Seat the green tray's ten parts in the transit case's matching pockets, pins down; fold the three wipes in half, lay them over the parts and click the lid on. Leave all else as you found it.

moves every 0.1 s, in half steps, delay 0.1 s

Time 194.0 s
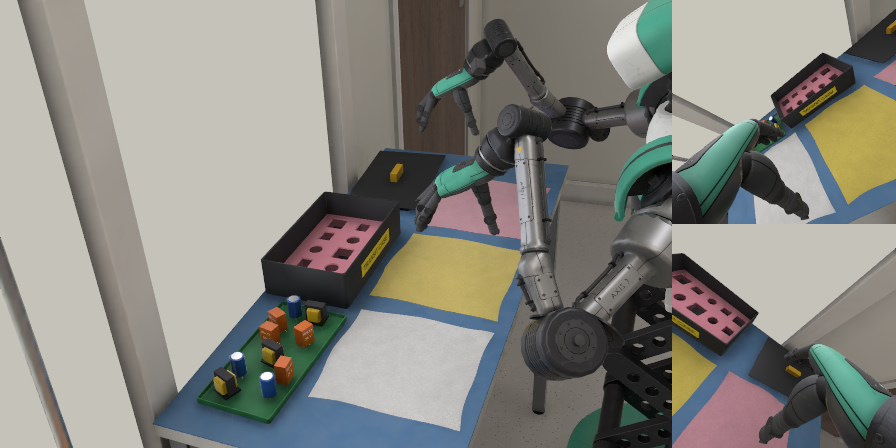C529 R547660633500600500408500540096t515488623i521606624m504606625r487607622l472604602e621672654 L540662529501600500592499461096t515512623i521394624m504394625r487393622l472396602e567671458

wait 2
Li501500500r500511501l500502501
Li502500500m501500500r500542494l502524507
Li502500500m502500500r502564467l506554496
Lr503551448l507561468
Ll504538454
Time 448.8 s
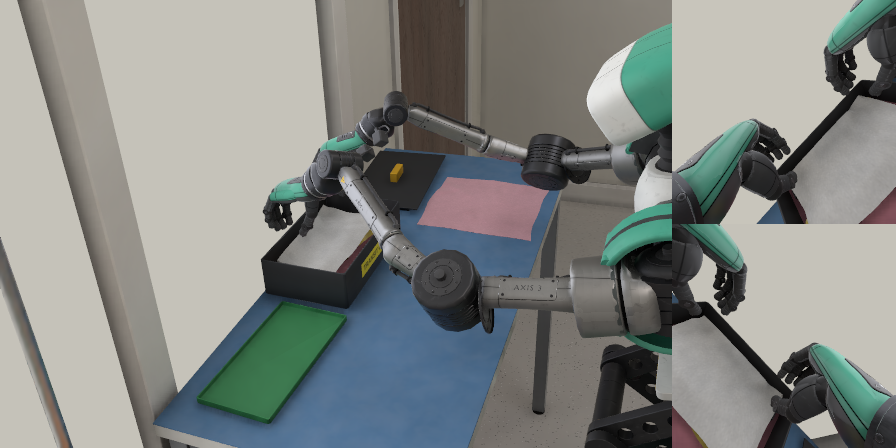C529 R484680610480598503403480513026t515526624i521568625m504567625r488568622l472570609e595670600 L467679569485598513575519437026t515474624i521433625m504432625r487433621l473431610e530657474

R511468496 L512468494
R508480496500500497500e501486506 L507480498498500499500
R504492498e501490506
hold
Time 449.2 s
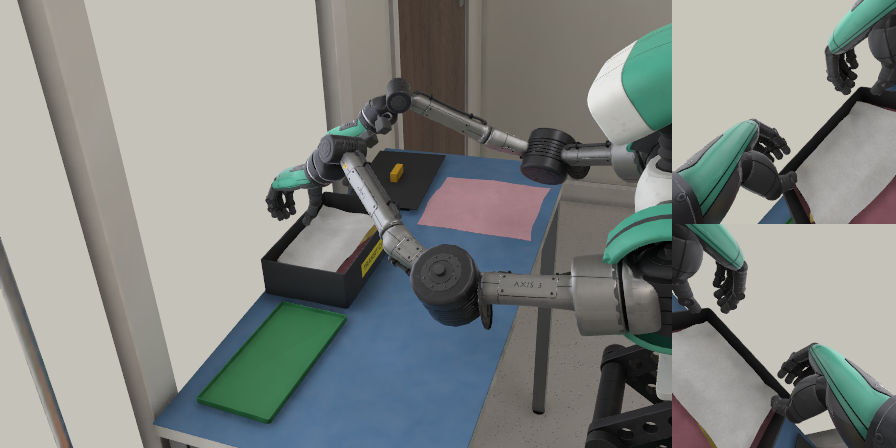C529 R486674609483598503402482513026t515526624i521568625m504567625r488568622l472570609e595667601 L469674568486598512576518437026t515474624i521433625m504432625r487433621l473431610e530654473

hold
hold
L501498498
hold
R506500499t500495500i500505500m500506500r500505500l500506500 L504500498498500499500t500506500i500494500m500494500r500493500l500493500
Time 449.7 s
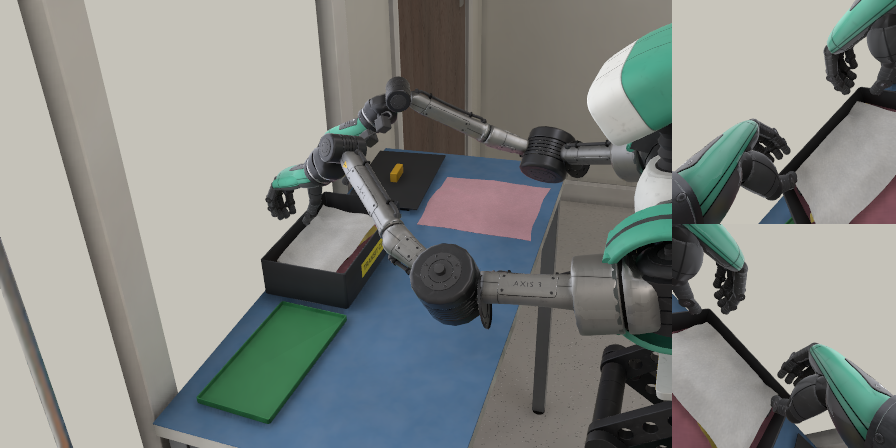C529 R486674609483598502402483513026t515526624i521568625m504567625r488568622l472570609e595666602 L469674568486598512576518437026t515474624i521433625m504432625r487433621l473431610e530654474

R514500498t500489500i500511500m500511500r500510500l500511500 L514500495t500512500i500488500m500489500r500489500l500488500
R533500493500502497500t500489500i500511500m500511500r500511500l500510500 L532500492498500499500r500489500
R555500487l500506500 L554502486500498497500m500494500
R575500485498502496500i500502500 L575504482498498496500
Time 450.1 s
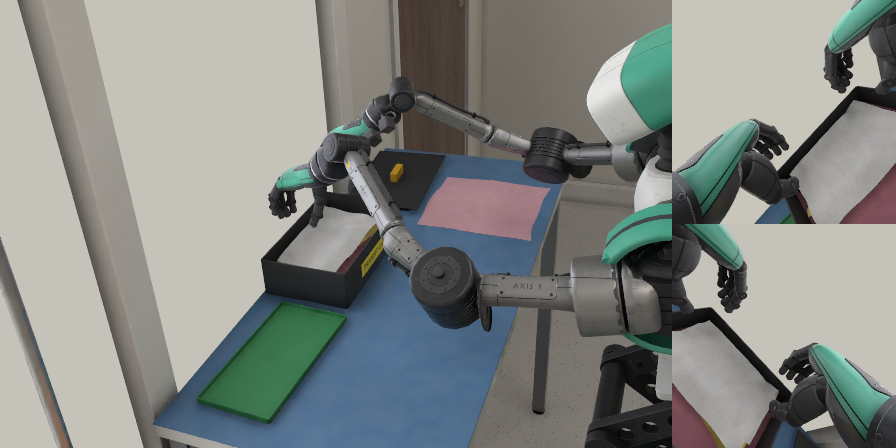C529 R489674609483599502402483514044t515518625i521577625m504577625r488577622l472579610e597668603 L472674567487599511576517437045t515483624i521422625m504423625r487423621l473420610e529655472

R588502482499502494500 L586502478496498495500e493518467
R593502481499504492500 L590504476495498494500e495514471
R593504481 L591506475495496494500e498514476
R591510485498502493500 L590512479495498494500e502518481
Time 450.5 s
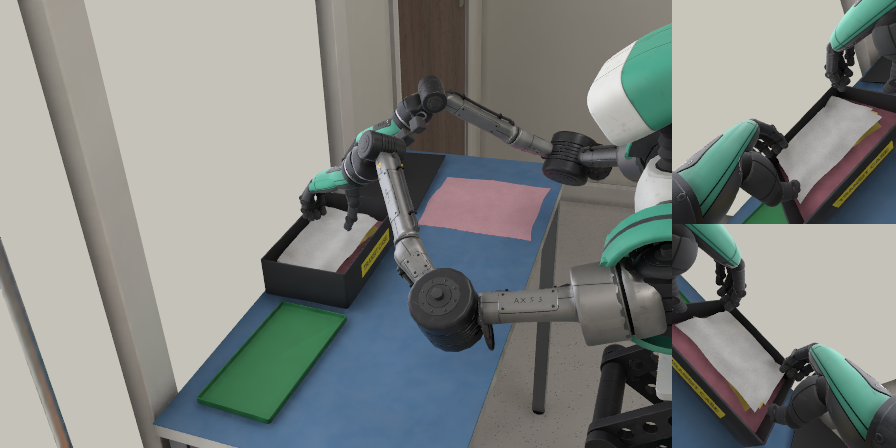C529 R506675605486599503402486516049t515515624i521579625m504579625r488580622l472581610e609673609 L489674563489599509577514438050t515486624i521421625m504421625r487420621l473419610e528660465

R589520486 L587520479495498496500e502522484
R585532488498500493500 L585532482495498496500e504526488
R583540491 L581542484
R581546494499498494500 L578548487496500495500
